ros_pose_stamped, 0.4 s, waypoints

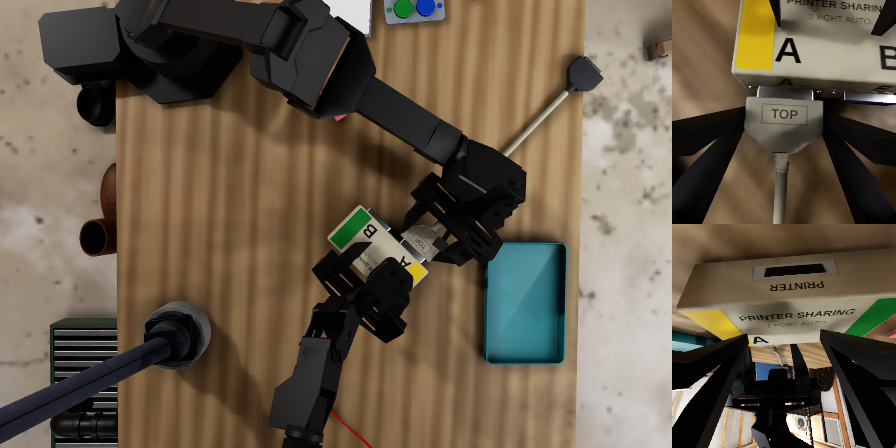R 338 77 60, 52 40 -75, -61 79 0, 65. L 407 98 23, -44 -34 -83, -62 78 1, 61. Camera 257 174 881, 2 -4 -100, 99 -13 2
right_pose: {position: {x: 0.3379, y: 0.0768, z: 0.0602}, orientation: {x: -0.302, y: 0.886, z: 0.115, w: 0.333}}
right_gripper: {position: 0.0655}
left_pose: {position: {x: 0.4075, y: 0.0983, z: 0.0229}, orientation: {x: 0.316, y: -0.904, z: 0.091, w: 0.274}}
left_gripper: {position: 0.0609}

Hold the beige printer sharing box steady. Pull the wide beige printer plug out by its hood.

right_gripper: {position: 0.0660}
left_pose: {position: {x: 0.4123, y: 0.1027, z: 0.0234}, orientation: {x: 0.322, y: -0.904, z: 0.093, w: 0.264}}
left_gripper: {position: 0.0561}
